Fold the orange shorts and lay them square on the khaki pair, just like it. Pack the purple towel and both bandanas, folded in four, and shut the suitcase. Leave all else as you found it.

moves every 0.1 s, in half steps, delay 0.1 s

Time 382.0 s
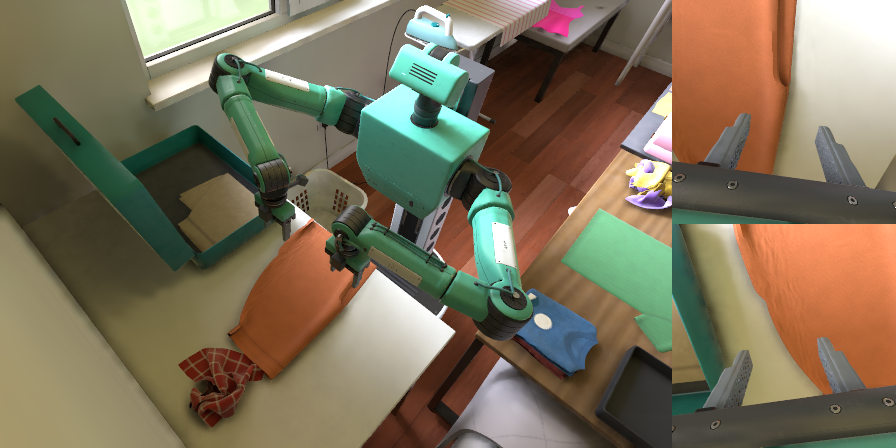C551 R471739437500600500575500434066e436669521 L519742401500600500575500433065e599697355

R527498464500490500500e508500457 L537498479500490500500 B500500476
R526498463499490498500e510500455 L537498479500490500500 B500500475
R526498463497490500500 L539498481500490500500 B500500475
R526498463498490501500 L539498481500490500500 B500500474
R527498464500490500500 L540498480499490498500 B500500474
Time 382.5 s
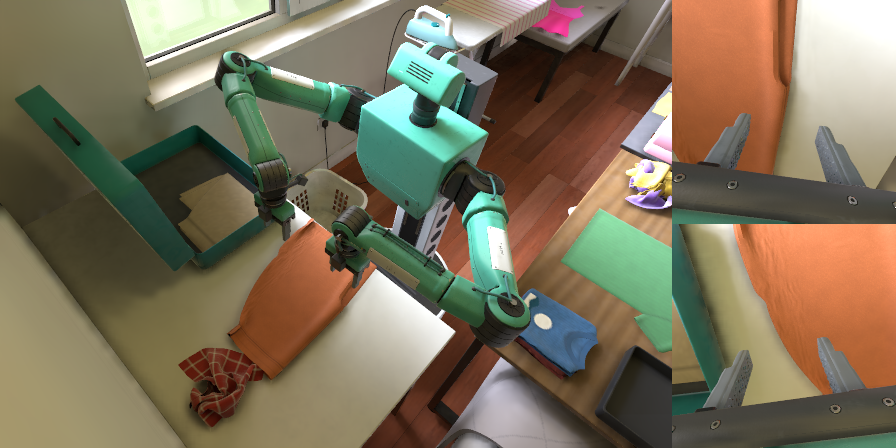C551 R471739437500600500575500434066e440668523 L519742401500600500575500434065e597698352

R527500464500490500500 L539498478499490498500 B500500474
R526500463500490500500 L537498479500490500500 B500500475
R526498463500490500500 L539498481500490500500 B500500475
R526498463500490500500 L539498481500490500500 B500500475
R526498465498490501500e514498457 L539498481500490500500 B500500475
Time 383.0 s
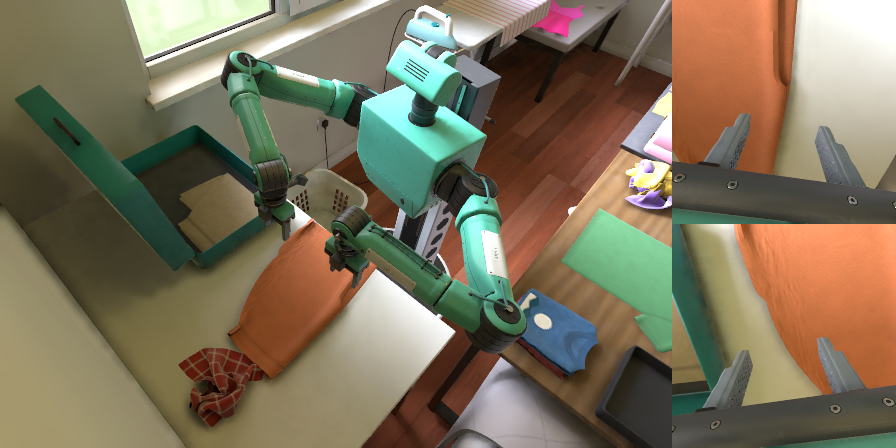C551 R471739437500600500575500434066e444669525 L519742401500600500575500434065e595699349

R526498465498490501500e514498457 L536498481500490500500 B500500475
R526498465500492500500e512502459 L534498482500492500500 B500500476
R524500467500492500500e511506460 L534498482500492500500 B500500477
R523498468500492500500e511504463 L536498483499492498500e543498498 B500500478
R521498469500490500500e509504464 L534498485497490500500 B500500478
